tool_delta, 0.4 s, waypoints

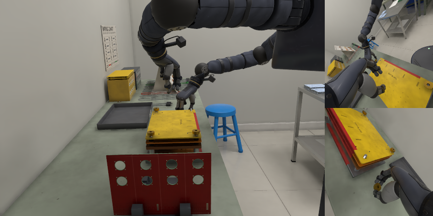R 96 396 1201, 0 100 -1, -89 0 -45, 17, tips 15 32 124, 24 63 125, 6 64 125, -10 42 56, -22 42 51. L 25 210 935, 0 100 0, -50 0 -86, 32, tips 15 -23 124, 24 -70 125, 6 -70 125, -10 -40 66, -21 -40 59. Base. Camera 448, -1 29 96, 100 5 0

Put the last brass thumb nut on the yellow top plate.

R516506425500500506485t501515495i499492498m500493497r500500500l500500500 L500500500500500500501t500501500i500500500m500500500l501500499 B500500500
